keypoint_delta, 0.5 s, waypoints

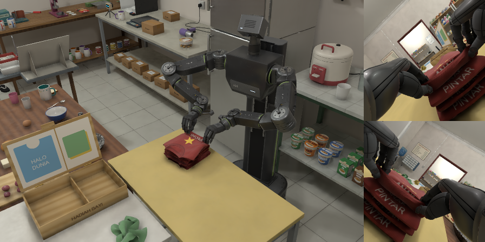R -9 1050 1575, -27 79 -54, -45 -60 -66, 1, tips 15 29 105, 19 43 106, 6 43 105, -10 36 101, -23 40 92. L 76 1051 1492, -53 80 -29, 64 60 47, 2, tips 13 -29 105, 18 -43 106, 3 -43 106, -11 -40 103, -23 -40 92. Base. Camera 1138, -2 53 85, 100 4 0

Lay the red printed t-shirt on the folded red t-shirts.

R500500500526535539474465462t497473499i499532499m498530500r500534502l500533500 L500500500536534527464466473t500527499i500468499m500471499r500467500l500465500 B500500500
